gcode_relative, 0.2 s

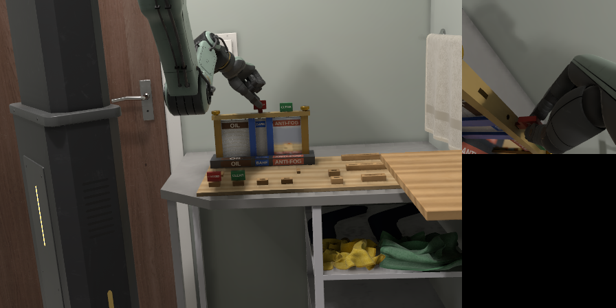R 625 436 213, 44 -38 -81, 75 65 10, 0, tips 19 39 149, 23 60 150, 8 54 76, -13 52 68. Base. Camera -390 -937 444, 53 82 -23, 83 -56 -7

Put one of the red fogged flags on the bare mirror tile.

G91 G1 X-0.1 Y0.4 Z-4.2
